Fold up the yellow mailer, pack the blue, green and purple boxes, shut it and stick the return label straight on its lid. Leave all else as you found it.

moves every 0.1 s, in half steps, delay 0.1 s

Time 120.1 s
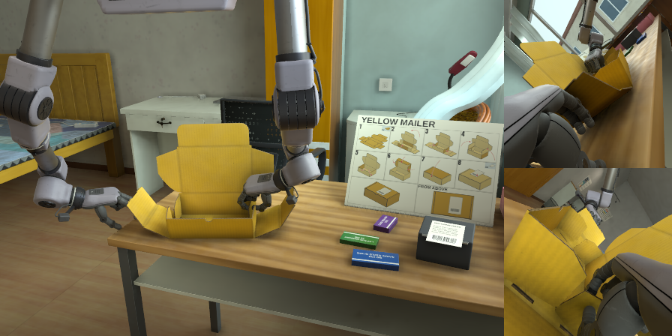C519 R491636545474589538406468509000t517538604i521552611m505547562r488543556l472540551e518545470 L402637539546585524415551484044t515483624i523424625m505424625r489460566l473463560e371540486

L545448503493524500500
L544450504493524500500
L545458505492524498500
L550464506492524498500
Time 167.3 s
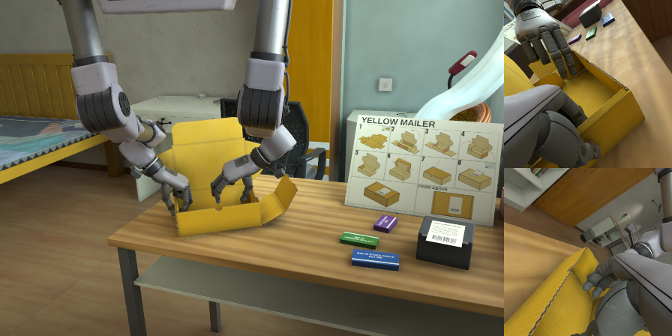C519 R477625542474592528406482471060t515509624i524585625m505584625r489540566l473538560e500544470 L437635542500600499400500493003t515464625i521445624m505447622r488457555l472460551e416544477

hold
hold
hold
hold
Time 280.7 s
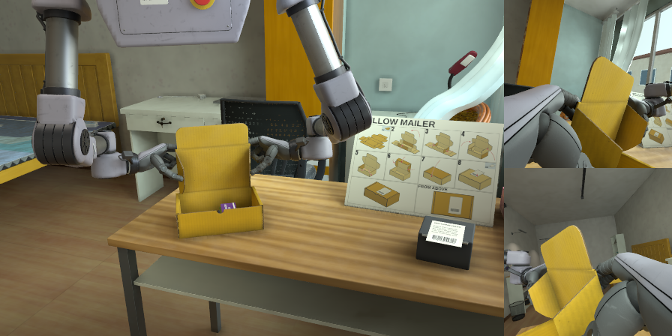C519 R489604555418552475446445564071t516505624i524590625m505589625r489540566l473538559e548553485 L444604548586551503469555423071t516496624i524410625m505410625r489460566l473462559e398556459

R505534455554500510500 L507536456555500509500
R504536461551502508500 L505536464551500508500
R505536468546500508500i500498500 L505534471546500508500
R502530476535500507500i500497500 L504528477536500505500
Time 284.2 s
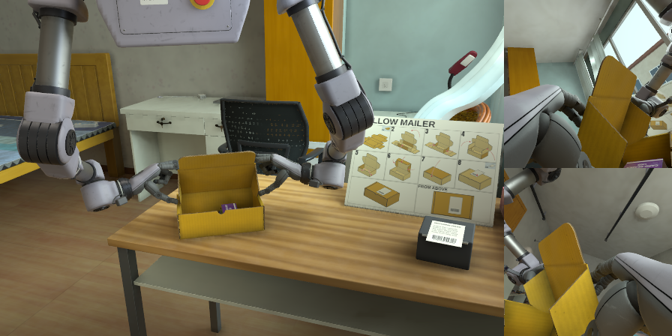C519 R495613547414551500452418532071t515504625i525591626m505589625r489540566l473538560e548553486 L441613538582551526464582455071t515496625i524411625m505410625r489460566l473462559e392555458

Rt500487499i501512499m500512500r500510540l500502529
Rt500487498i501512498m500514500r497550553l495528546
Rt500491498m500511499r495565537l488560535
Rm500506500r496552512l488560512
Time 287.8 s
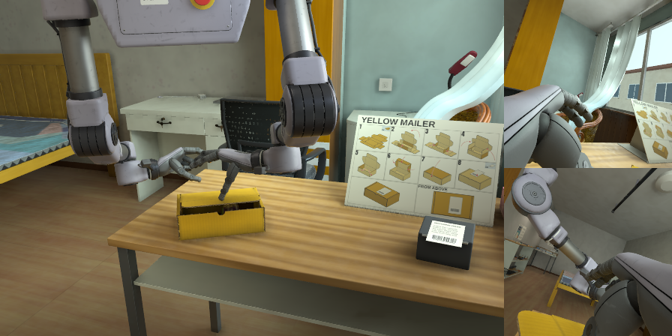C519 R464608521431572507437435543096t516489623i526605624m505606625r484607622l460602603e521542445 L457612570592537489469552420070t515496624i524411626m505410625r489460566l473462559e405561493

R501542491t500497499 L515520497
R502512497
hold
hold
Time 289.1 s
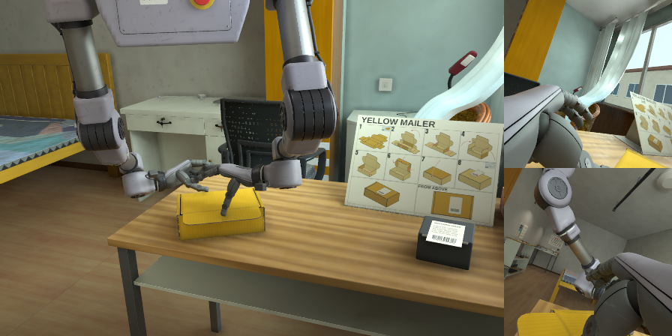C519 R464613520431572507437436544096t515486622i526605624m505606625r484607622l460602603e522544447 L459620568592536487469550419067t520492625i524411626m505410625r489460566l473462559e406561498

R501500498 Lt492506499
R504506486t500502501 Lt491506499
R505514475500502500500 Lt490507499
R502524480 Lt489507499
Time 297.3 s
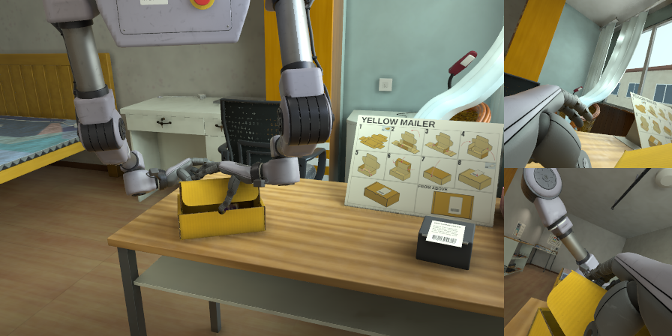C519 R464613528431572507438436545096t516492623i526606624m505606625r484607622l460602603e520548452 L460618568592536487469550419068t514493622i524411626m505410625r489460566l473462559e406561498

R500498521
R501500519 Lt493512498
R499502518
Lt496513498
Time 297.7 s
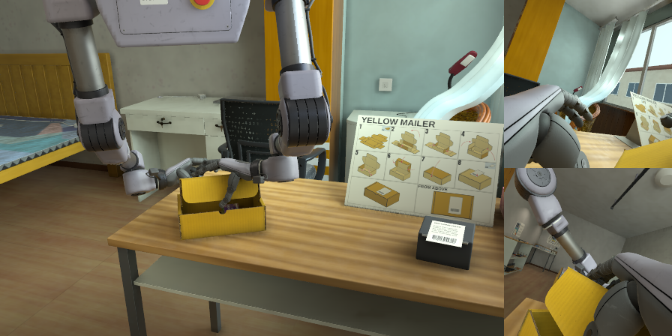C519 R463613532431572507437436545096t516491623i526606624m505606625r484607622l460602603e520549454 L459619568592537487468550419068t511493622i524411626m505410625r489460566l473462559e406561498

Lt497513498
Lt498513498
Lt498513498
Rt497502501 Lt499513498
Rt496502501 Lt499513498
Lt500513498
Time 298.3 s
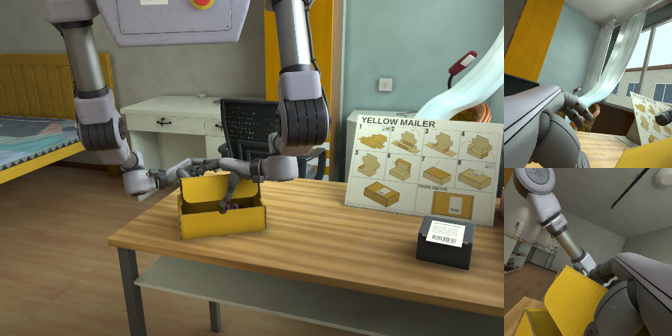C519 R463613532432573507437436545096t516489623i526606624m505606625r484607622l460602603e520549454 L459619569592537487468550419068t512494622i524411626m505410625r489460566l473462559e406561498

hold
R499500502 Lt500513499
hold
hold
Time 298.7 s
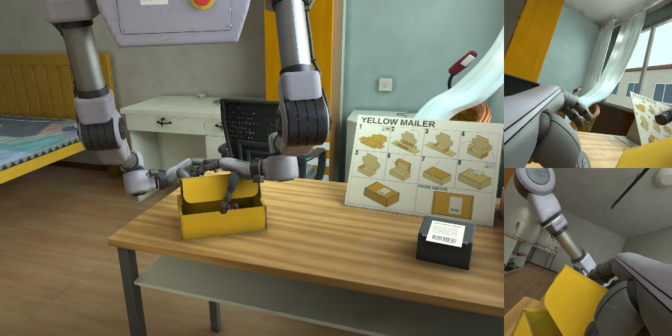C519 R464613533432573507437436544096t515488623i526606624m505606625r484607622l460602603e520549455 L459619569592537487468550420070t514495622i524411626m505410625r489460566l473462559e406561498

Lt500512498
Rt498504500
Lt501512498
Rt499504500
Rt499503501
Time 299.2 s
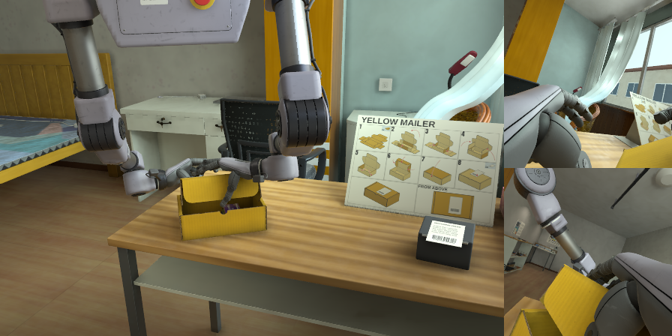C519 R464613533432573507437436544096t515490622i526606624m505606625r484607622l460602603e520549455 L459619568592537487468550420071t515496622i524411626m505410625r489460566l473462559e406561498

Ri500499500m500490500r500495500l501495503 Lt499512499
Ri499491502m500486501r501486503l502489505
Ri499486503m500486501r501486502l502489505
Ri499486503m500486500r501486502l502489504 Lt499510498
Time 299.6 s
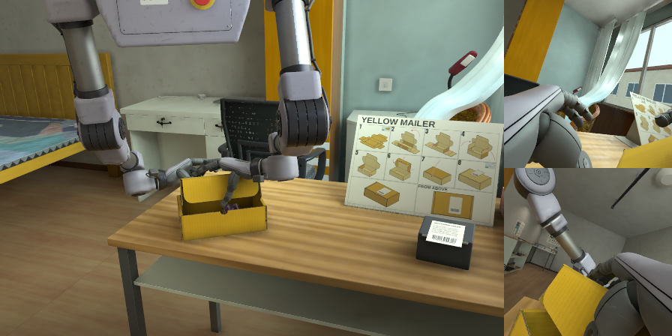C519 R464613533432573507437436544094t515489623i525600626m505595626r485597624l462594607e520549455 L459619569592537487468550420072t516497623i524411626m505410625r489460566l473462559e406561498

Ri499486502m500486499r501486501l502489503
Ri499486501m500487498r501486500l502488503 Lt498510498
Ri499486501m500487498r501486499l502488502
Ri499486500m500487497r501486498l502488501
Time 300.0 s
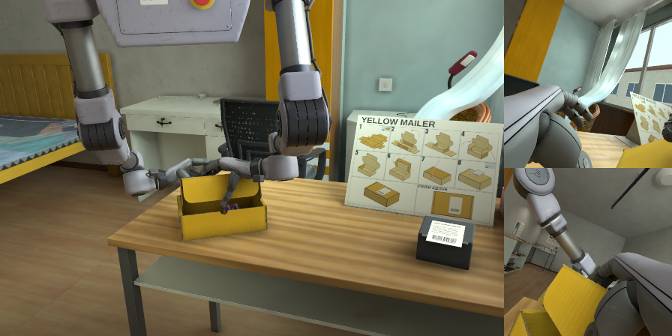C519 R463613533431572507437436544081t515489623i524588628m505581625r486579625l465580611e520549455 L459619568592537487468550420071t516497622i524411626m505410625r489460566l473462559e406561498

Ri499486500m500487497r501487497l502488501 Lt498511499
R501502498i499486499m500487496r501487497l502488500 Lt497510499
Ri499486499m500488496r501487496l502488499
hold
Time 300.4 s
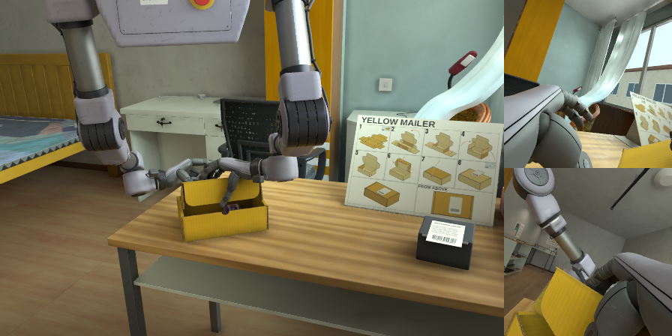C519 R463613533431572507438436544068t515489623i523575628m505569623r488563622l468564612e520550455 L459619568592537487469550419075t516500622i524411626m505410625r489460566l473462559e406561498

Lt496508498
Ri499486497m500490496r501488494l501494498
Rm500489496l501494498
R504502498500492500500i499490498m500492497r501491496l501494498 L500508496t496506499
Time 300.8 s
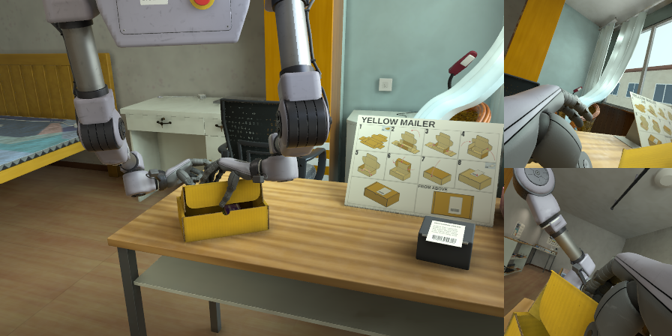C519 R463613533431572507437436544058t515490623i522565627m505559619r489554618l470556610e520550455 L459619568592536487469550419076t515501622i524411626m505410625r489460566l473462559e406561498

R509504496500482500500t497504500i500496499m500497498r500496498l501495498 L501510494t496508499
R510506490500482500500t496503500i500497499m500498499r500497499l501496498 L501510494t496506499
R507506483t494501500i500498499r500498499l501497498 Lt496508498
R506506478
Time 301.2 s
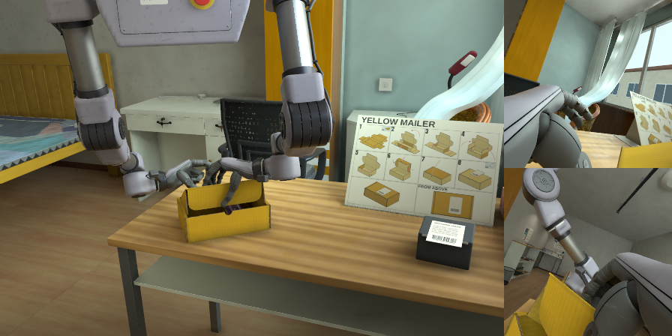C519 R465613532430571502435435538055t515490623i522563626m505557618r489552617l471549607e522551458 L459620568592537487468550419078t512504622i524411626m505410625r489460566l473462559e406561499

R506504478t498502500i500497499l501497498 Lt501499500
R506502478t500504501i500495499m500498499 Lt503492503
R505502475t500505501i499493498m500496498l501497498 Lt503490504
R504502481i499493498m500495498r500497498l500498498 Lt502492503
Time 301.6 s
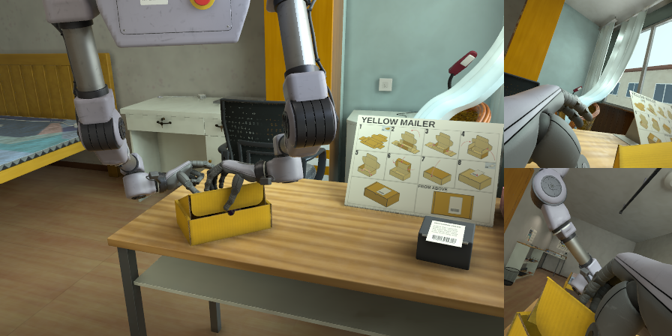C519 R466614527430572500434435538054t513489623i522560625m505556618r489552617l472546605e524549455 L459621567592537487469550419077t513502623i524411626m505410625r489460566l473462559e406561499

Ri499494498l500498498
R500500500i500495498m500497498r500496498l500498498
R500500500 Lt501499500
hold
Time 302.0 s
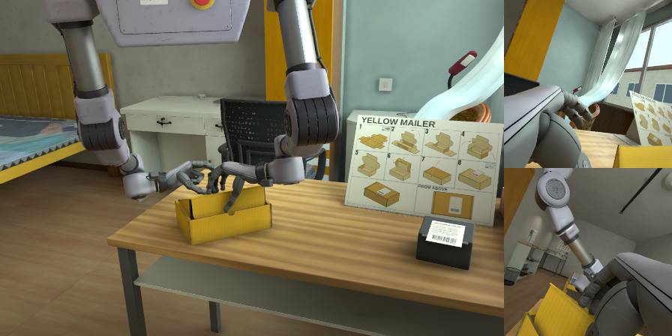C519 R466614525430572500434435538048t514491623i521555624m505551615r489550616l473543602e524549454 L459621567592537487469550419071t515496625i524411626m505410625r489460566l473462559e406561499

R502502492m500498499l500498498
R508504482i500495498m500496498
R509508477i499494497m500496497l500498498
R509514480i499493497r500497498
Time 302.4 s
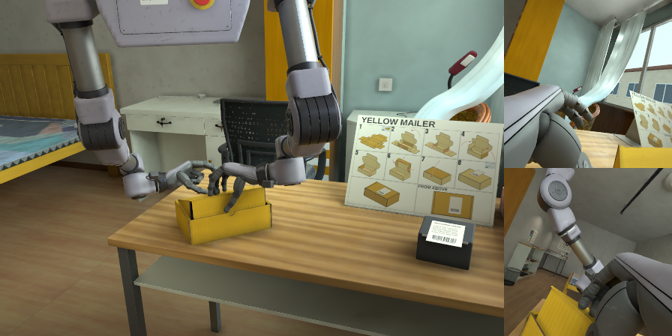C519 R467615522430572500434435538042t513493623i521551622m505548613r489548615l473541600e525547453 L459621567592537487469550419070t515496625i524411626m505410625r489460566l473462559e406561499

R505522487i499493497m500499499r500496497l500500499
R502528492r500494496
R500534496i500494497
R501534498i500496497
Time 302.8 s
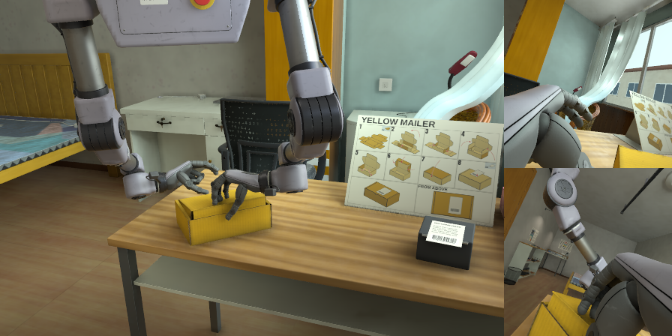C519 R468620520430571500434435538037t513493623i520544619m505547612r489545612l473541599e525549455 L459621567592537487469550419070t515496625i524411626m505410625r489460566l473462559e406561499

R502532501
R500526500
R500516500
R501508498499500497500
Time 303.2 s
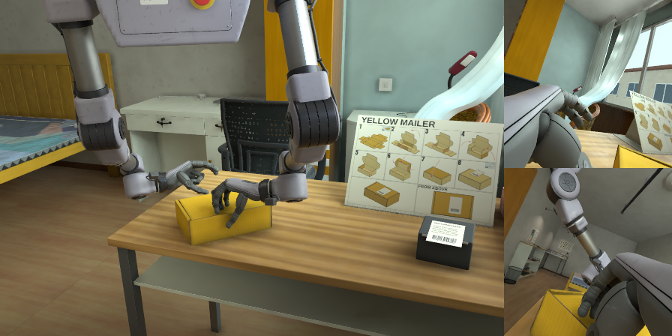C519 R468624520430571501434435538036t513493623i520541617m505547612r489544611l473541599e525550458 L459621567592537487469550419070t515496625i524411626m505410625r489460566l473462559e406561499

hold
R500508500
hold
hold
R501492498 L499484502
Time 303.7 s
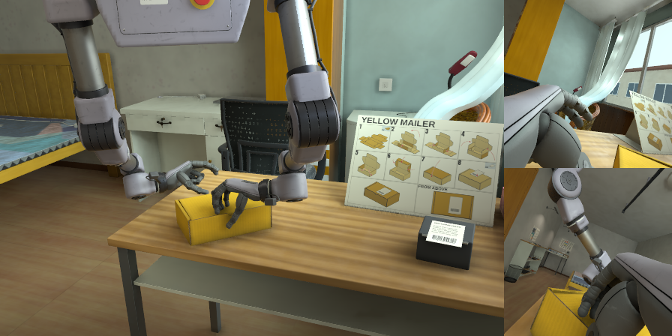C519 R468625520431572501433435537036t513493623i520541617m505547612r489545611l473541599e525550457 L459621567592537487469550419070t515496625i524411626m505410625r489460566l473462559e406561499

R503474495 L498468503
R505448487 L496452502
R508432482 L491444499
R508422479 L476438493
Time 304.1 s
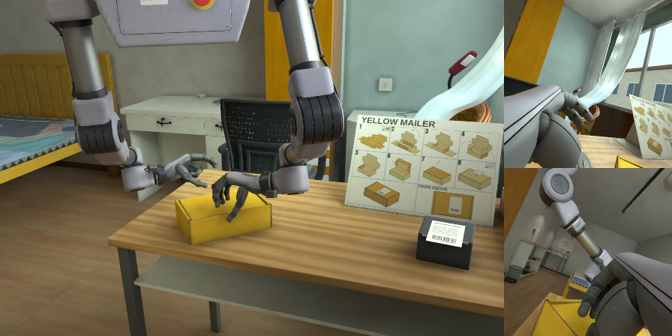C519 R469615518431572500433436538036t513493623i520541617m505547612r489542611l473541599e527546450 L458612568592537487468550419070t515496625i524411626m505410625r489460566l473462559e407561491

R506422482 L465442489
R502450489 L473464491
R502478497
hold
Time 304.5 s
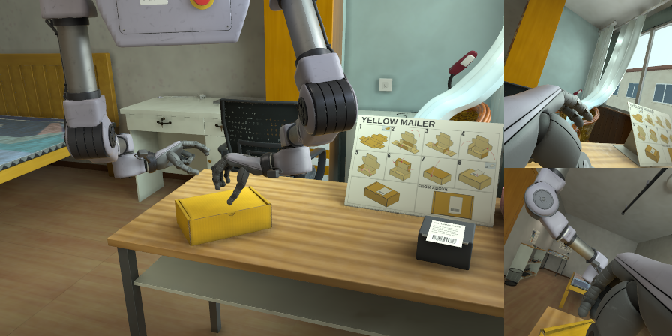C519 R470605515431572500433436538036t513493623i520541617m505547612r489542611l473541599e530540444 L453604566592537487468550419070t515496625i524411626m505410625r489460566l473462559e404561484

hold
hold
hold
L499500502
hold
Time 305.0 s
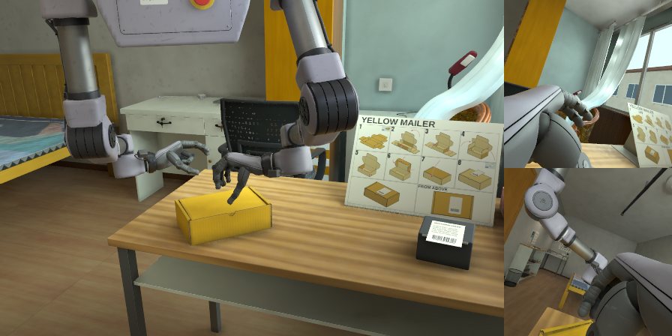C519 R470605516431572500433436538036t513493623i520541617m505547612r489542611l473541599e530540444 L453604566592537487469550419070t515496625i524411626m505410625r489460566l473462559e404561484

L497500501
hold
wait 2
Ri500503502
Rt500499500i501517509m500497494r500498497l500499500
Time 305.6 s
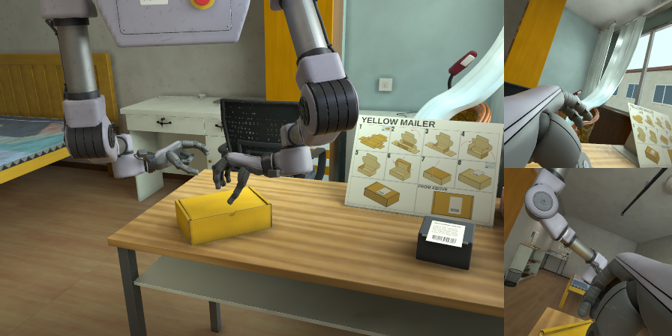C519 R470605516431572500433436538036t513493623i520541617m505547612r489542611l473541599e530540444 L453604566592537487469550419070t515496625i524411626m505410625r489460566l473462559e404561484

Rt501497500i503540512m500493481r500493485l501496494
Rt502495500i504550507m500494473r500493469l501491478
Ri504544498m500500472r499499464l500495467
Rt502498500r499505474l499500472
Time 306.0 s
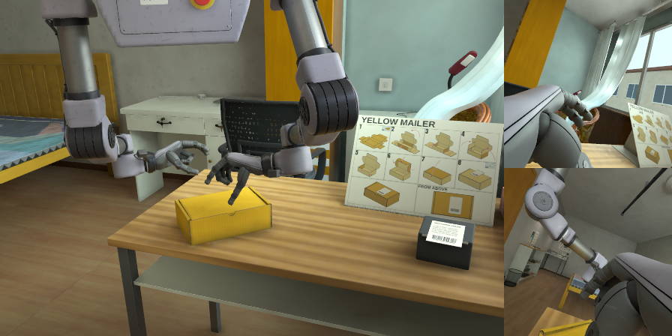C519 R470605516431572500433436538061t514489623i524589629m505540588r490534586l474533583e530540444 L453604566592537487469550419070t515496625i524411626m505410625r489460566l473462559e404561484

Rl499505483
Rm500501497r500502496
hold
R526496508490498490500t500504501i500497500 L475490483510504506500
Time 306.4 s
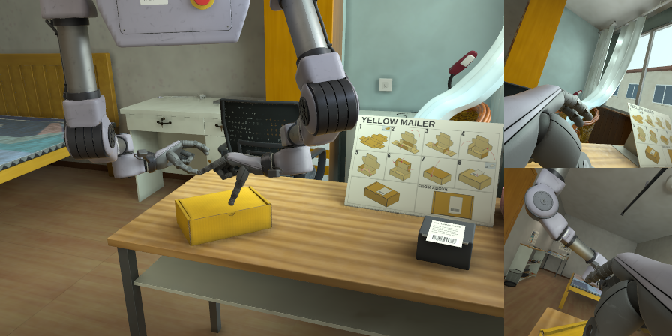C519 R470605516431572500433436538070t515488623i526603625m505543575r489540567l473537560e530540444 L453604566592537487469550419070t515496625i524411626m505410625r489460566l473462559e404561484

R570490522472492468500t500508501i500494500 L431474456529512517500
R602486531462496450500t499510501i499492500 L397462434543518525500
R613486536458508441500t499510500i499493499 L386456425548522525500
R615486532457522438500t500510500i499492499 L386456422548522525500
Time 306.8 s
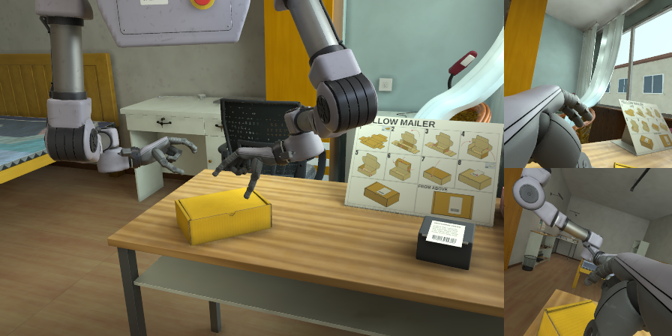C519 R486603520450585482420463547056t515497624i525594626m505543574r489540567l473537559e545537448 L438598557585551489455561435070t515496625i524411626m505410625r489460566l473462559e386558473

R619486534461536436500t500511500i499491500 L384456421549522526500
R617486533468550435500t500511500i499490500 L384458421550522525500
R618486531476560438500t500511500i499490500 L382458420550524525500
R615486529485564443500t500511500i499490500 L396462428543520522500
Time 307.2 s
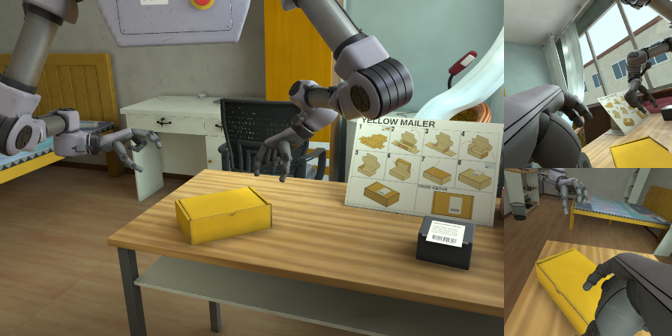C519 R512600526483593467432513572037t515511624i524582626m505543574r489540567l473537559e558531450 L413590541572569498434568468070t515496625i524411626m505410625r489460566l473462559e354541462

R616486530493568445500t500509500i499490500 L416468442536516518500
R619484530502572445500t500508500i499489500 L442478460525512512500
R618484527509574448500t500508500i499495500 L472490481
R618484524518572453500t500502500i500496500
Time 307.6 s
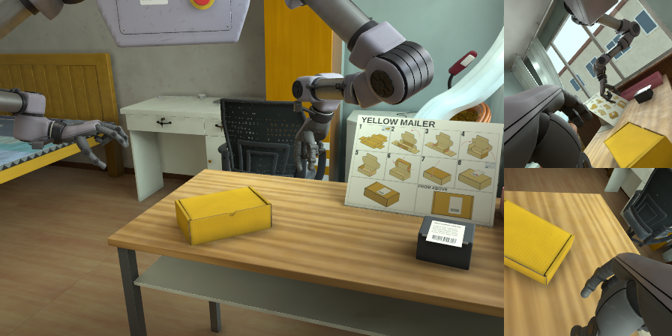C519 R536597532501594466484533593019t515522624i522569626m505543574r489540567l473537559e565525450 L397585531564577508424564490070t515496625i524411626m505410625r489460566l473462559e335520462

R621482522525572452500t500503500
R620480521533568455500t500503499i499494499r500500499
R618480520542562455500t500501500i500499500
R622480517550556453500t500501500
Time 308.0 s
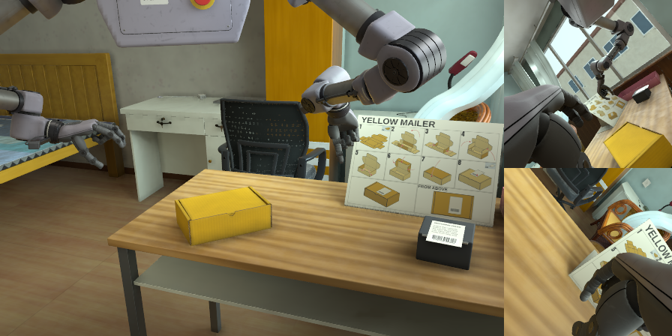C519 R561593538517597481539511591013t515526624i522565625m505543574r489540566l473537559e570519450 L397585531564576508424564490070t515496625i524411626m505410625r489460566l473462559e335521462

R623480515559550453500
R617480514564540456500
R614482515568528458500
R601484512562516464500
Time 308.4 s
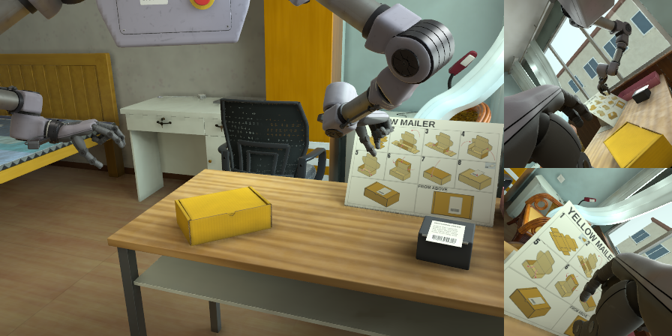C519 R587589542544589511563461567014t515526624i522566626m505543574r489540566l473537559e573517452 L397585531564576508424565490070t515496625i524411626m505410625r489460566l473462559e335521462

R585488510553508473500
R556492507536502482500
R526498503
hold
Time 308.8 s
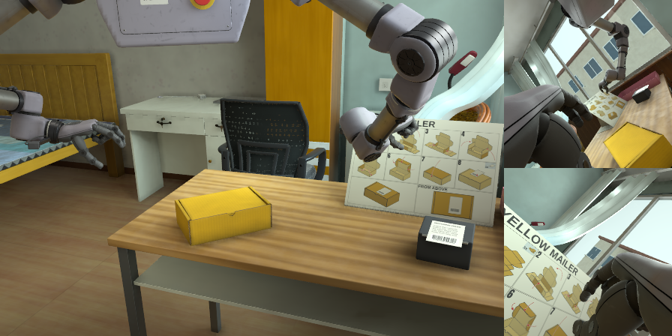C519 R603586545559573535556432547013t515526624i522566626m505543574r489540566l473537559e575518455 L397585531564576508424565490070t515496625i524411626m505410625r489460566l473462559e335521462

hold
hold
B497501497
B487504490
B474509480
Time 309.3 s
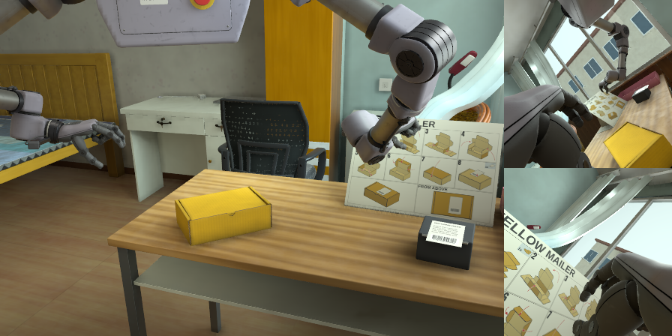C519 R603586544560572535556432546013t515526624i522566626m505543574r489540566l473537559e574518452 L397585531564576507424565491070t515496625i524411626m505410625r489460566l473462559e334521461

B461516470
L499500495 B452521461
L497498498502500501500 B445524455
B442523453
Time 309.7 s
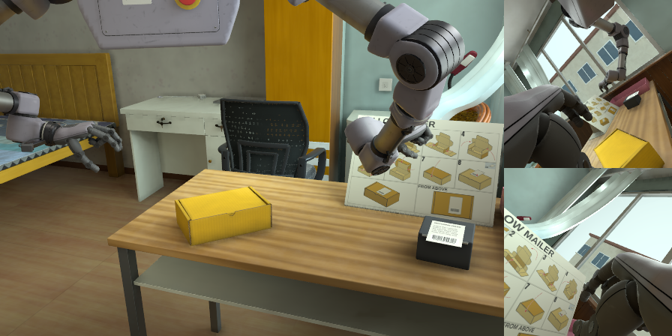C519 R602586513562573529561432541013t515526624i522566626m505543574r489540566l473537559e564518420 L396585519564576501424564498070t515496625i524411626m505410625r489460566l473462559e326521455

R500500500501500498500 L500500500 B442521454
B447519458
B455516465
B467512474
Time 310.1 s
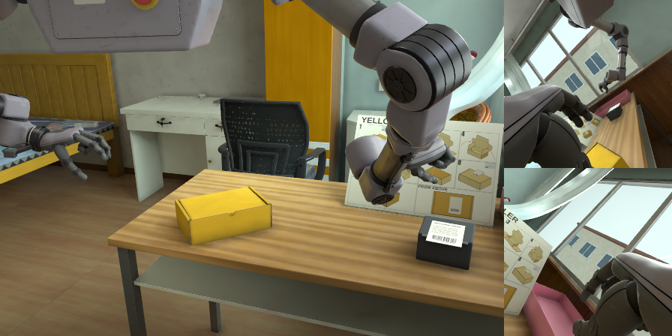C519 R598586469566572521565431533013t515526624i522566626m505543574r489540566l473537559e548518385 L394585502564577493424564508070t515496625i524411626m505410625r489460566l473462559e317521449

B480507484
hold
hold
R502498504
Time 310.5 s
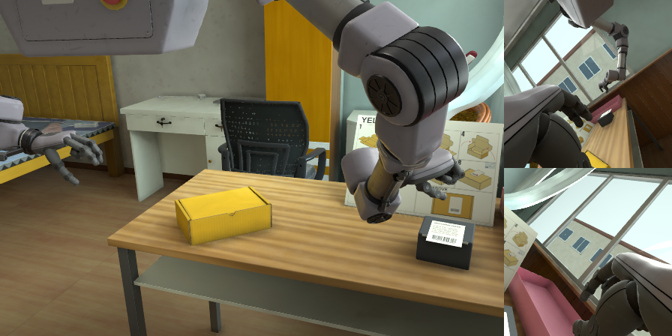C519 R595586457567572518566431530013t515526624i522566626m505543574r489540566l473537559e544518377 L392585497564577491424564511070t515496625i524411626m505410625r489460566l473462559e314520447

hold
hold
hold
hold
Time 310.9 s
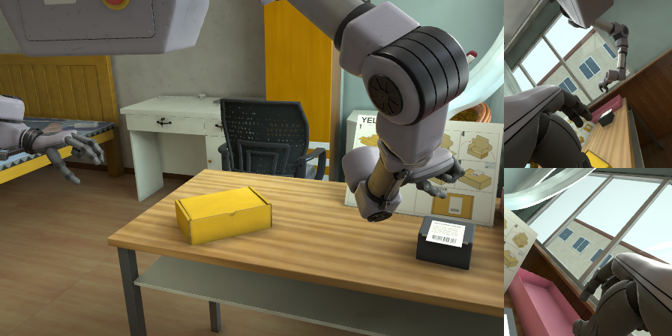C519 R595586457567572518566431530013t515526624i522566626m505543574r489540566l473537559e544518378 L393585498564577491424564511070t515496625i524411626m505410625r489460566l473462559e314520448

R500506500e500506500 L500506500e500506500
R500520500e500520500 L500520500e500520500
R500536500e500536500 L500536500e500536500
R500548500e496548500 L500548500e504550498
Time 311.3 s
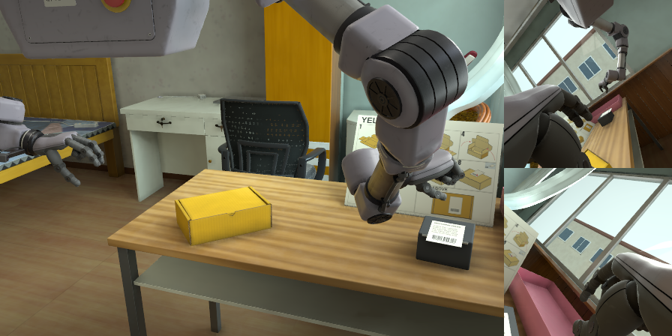C519 R595589457567572518566431530013t515526624i522566626m505543574r489540566l473537559e544522378 L393587498564577491424564511070t515496625i524411626m505410625r489460566l473462559e315525447

R500554500e492554502 L500554500e510556494
R500550500e495550501 L500550500e506552497
R500542500e500542500 L500542500e500542500
R500540500e503540499 L500540500e499540502
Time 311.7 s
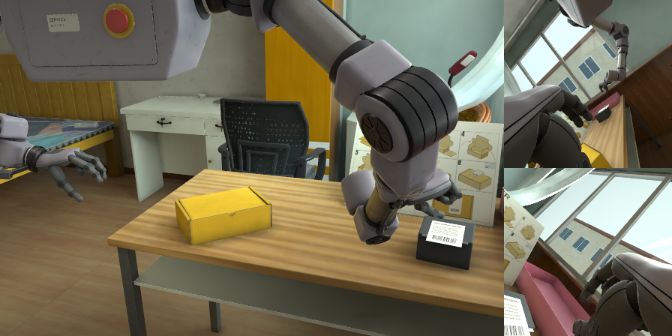C519 R595599457567572518566431530013t515526624i522566626m505543574r489540566l473537559e543533378 L393598498564577491424564511070t515496625i524411626m505410625r489460566l473462559e316535447

R500542500e503540499 L500542500e499542502
R500540500e503540499 L500542500e497540501
R500534500e507534500 L500534500e493530505
R500520500e510520499 L500520500e490516506
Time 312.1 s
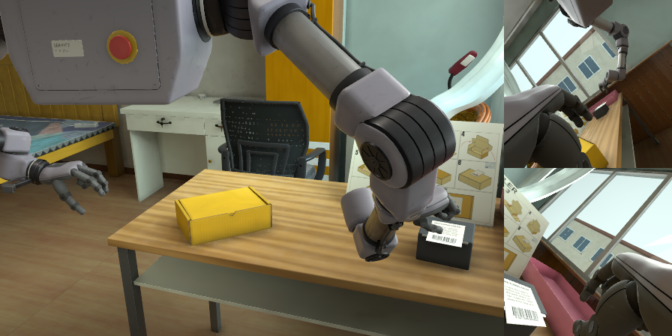C519 R595608457567572518566431530013t515526624i522566626m505543574r489540566l473537559e543541378 L393607498564577491424564511070t515496625i524411626m505410625r489460566l473462559e315544447

hold
hold
L500500500
hold
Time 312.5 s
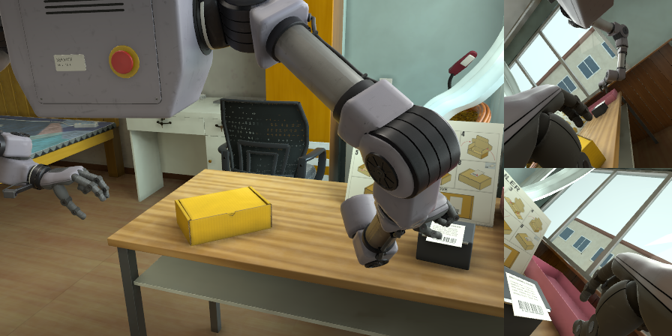C519 R595609457567572518566431530013t515526624i522566626m505543574r489540566l473537559e544542378 L393608498564577491424564511070t515496625i524411626m505410625r489460566l473462559e314544448

hold
R501514505509500496500
R504536514521502487500
R504554521532502481500
